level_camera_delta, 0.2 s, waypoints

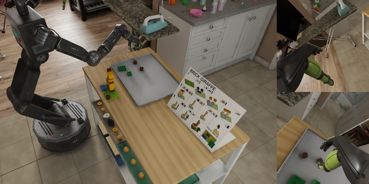R -29 911 1443, 0 100 -2, 93 1 36, 42, tips 15 18 124, 24 76 126, 7 75 125, -10 40 66, -22 39 59. L -578 736 1828, 0 100 0, -76 0 -65, 96, tips 15 12 123, 21 -106 124, 4 -106 125, -13 -107 122, -28 -104 102. Base. Camera 1070, 0 69 73, 100 0 0

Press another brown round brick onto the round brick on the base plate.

R500550527501492500501t500500500i500500500m500500500r500500500l500500500 L500500500500500500500 B500500500
